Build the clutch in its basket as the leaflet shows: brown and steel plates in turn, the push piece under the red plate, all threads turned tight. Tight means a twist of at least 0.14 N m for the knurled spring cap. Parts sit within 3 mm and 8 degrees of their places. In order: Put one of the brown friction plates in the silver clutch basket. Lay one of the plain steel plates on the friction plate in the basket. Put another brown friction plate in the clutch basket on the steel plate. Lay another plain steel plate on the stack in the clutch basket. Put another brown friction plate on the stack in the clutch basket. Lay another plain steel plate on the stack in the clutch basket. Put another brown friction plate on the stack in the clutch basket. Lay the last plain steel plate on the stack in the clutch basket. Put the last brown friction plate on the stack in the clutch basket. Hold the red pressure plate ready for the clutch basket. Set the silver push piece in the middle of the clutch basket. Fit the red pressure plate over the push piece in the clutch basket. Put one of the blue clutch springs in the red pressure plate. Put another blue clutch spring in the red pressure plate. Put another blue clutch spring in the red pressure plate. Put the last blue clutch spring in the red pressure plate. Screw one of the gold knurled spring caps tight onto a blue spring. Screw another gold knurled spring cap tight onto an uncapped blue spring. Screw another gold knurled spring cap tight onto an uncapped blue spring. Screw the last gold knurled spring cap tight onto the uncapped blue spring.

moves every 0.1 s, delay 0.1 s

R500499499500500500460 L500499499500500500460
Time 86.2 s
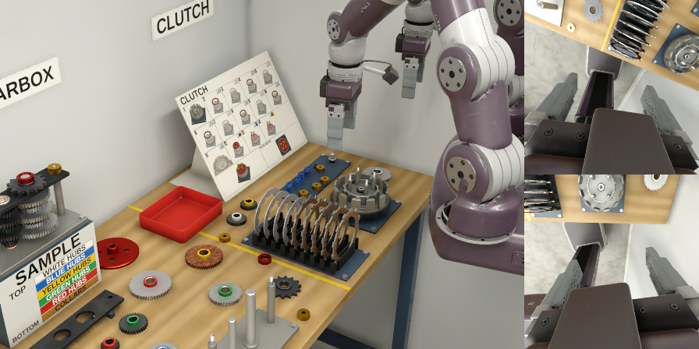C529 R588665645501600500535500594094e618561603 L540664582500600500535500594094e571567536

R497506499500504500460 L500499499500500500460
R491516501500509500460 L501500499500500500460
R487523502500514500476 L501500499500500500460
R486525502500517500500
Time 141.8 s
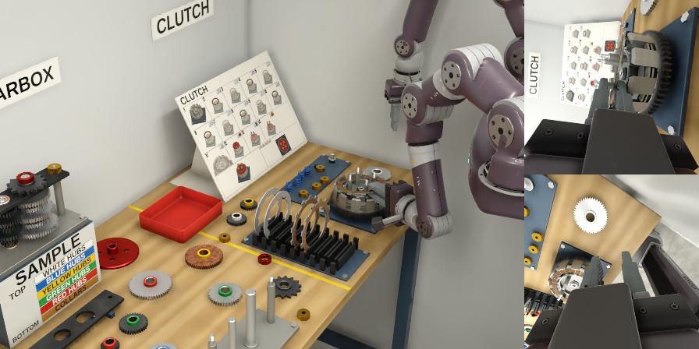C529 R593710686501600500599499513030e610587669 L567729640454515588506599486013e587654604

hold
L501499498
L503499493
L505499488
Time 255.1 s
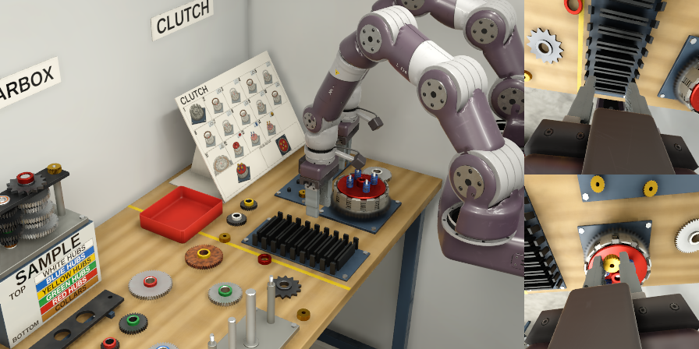C529 R552721656501600500541499591024e585605637 L531720602501600499554500584045e557606572

R512505484499493500500
R507506490
hold
hold
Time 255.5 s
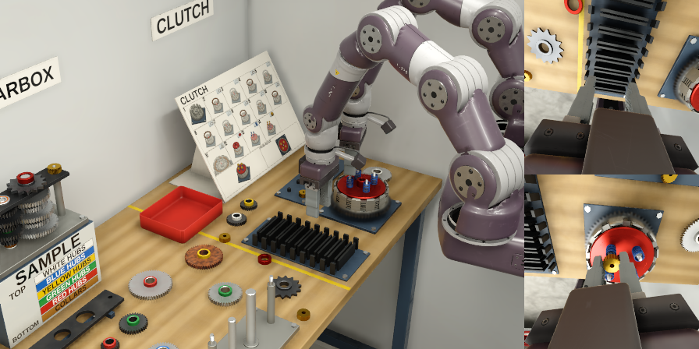C529 R556722650501600500530500596024e586603634 L531720602501600499554500584045e557606572

hold
R501499499
R501501499
R500503499501500500500
R500505499
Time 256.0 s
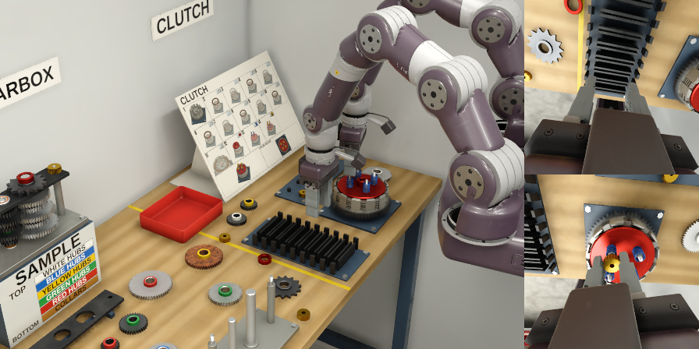C529 R556722650501600500530500595024e586603635 L531720602501600499554500584045e557606572

R501505499
R501505499
R501504499
R501499499
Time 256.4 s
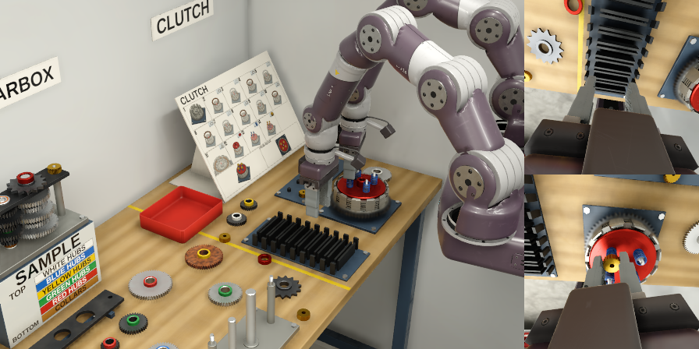C529 R556724650501600500530499595024e584605635 L531720602501600499554500584045e557606572

hold
hold
hold
hold
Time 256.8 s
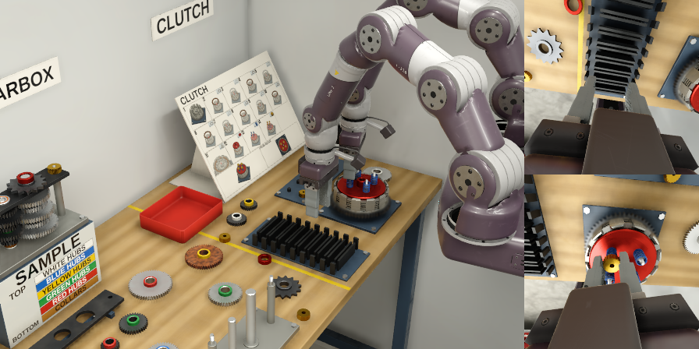C529 R556724650501600500530499595024e584605635 L531720602501600499554500584045e557606572

hold
R501499499500502500500
R501499500500519500500
R501500500500539500500
R501500500500550501500
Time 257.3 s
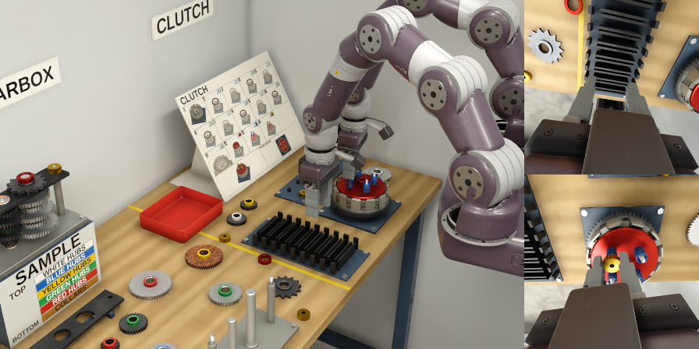C529 R556724650501600500546499589024e584605635 L531720602501600499554500584045e557606572

R501500500500552501500
R501500500500553500500
R501500499500553500500
R501500499500552501500
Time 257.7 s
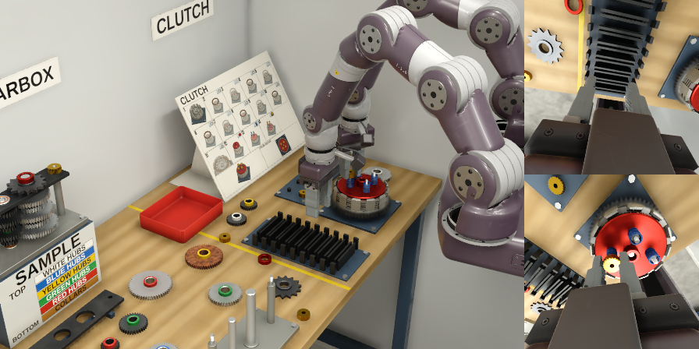C529 R556724650501600500595499532024e584605635 L531720602501600499554500584045e557606572

R501500500500552501500
R501500500500552500500
R501500500500553500500
R501500500500553501500
